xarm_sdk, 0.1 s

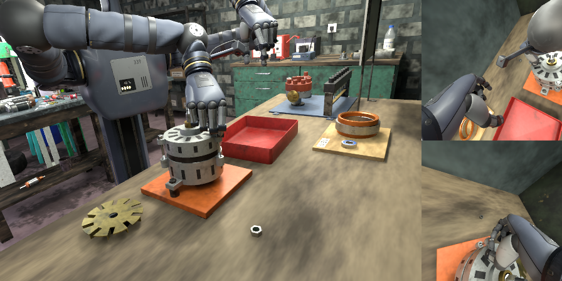R 584 -23 142, 0 0 -100, 90 -43 0, 0, tips 18 35 105, 19 57 107, 6 44 72, -10 40 64, -21 39 58. L 511 180 274, 0 0 -100, -97 25 0, 45, tips 15 -6 125, 15 -87 125, 6 -44 74, -10 -40 66, -21 -39 60. Camera 1002 -344 345, -75 55 -37, 62 78 -9
right.set_servo_cartesian([583.7, -23.2, 142.2, 179.9, 0.2, 64.3])
right.set_gripper_position(3)
right.move_thumb(18.1, 35.0, 105.0)
right.move_index(18.8, 56.6, 107.1)
right.move_middle(6.4, 44.0, 71.9)
right.move_ring(-9.9, 40.1, 64.2)
right.move_little(-21.3, 39.0, 57.9)
left.set_servo_cartesian([510.9, 179.6, 274.0, 179.9, -0.2, -104.6])
left.set_gripper_position(394)
left.move_thumb(15.0, -6.0, 124.6)
left.move_index(15.1, -87.5, 125.2)
left.move_middle(6.3, -43.6, 73.8)
left.move_ring(-9.8, -40.0, 66.4)
left.move_little(-21.3, -39.1, 59.7)

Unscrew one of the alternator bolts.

right.set_servo_cartesian([585.3, -23.4, 142.0, 179.9, 0.1, 91.1])
right.set_gripper_position(0)
right.move_thumb(18.8, 44.7, 100.7)
right.move_index(20.7, 47.9, 101.6)
right.move_middle(6.4, 44.0, 69.0)
right.move_ring(-9.9, 40.1, 61.3)
right.move_little(-20.1, 39.4, 55.6)
left.set_servo_cartesian([511.4, 179.5, 273.7, 179.8, -0.1, -104.6])
left.move_thumb(15.0, -6.3, 124.6)
left.move_index(15.2, -87.5, 125.1)
left.move_middle(6.3, -43.6, 73.9)
left.move_ring(-9.9, -40.6, 66.2)
left.move_little(-20.7, -38.8, 59.7)
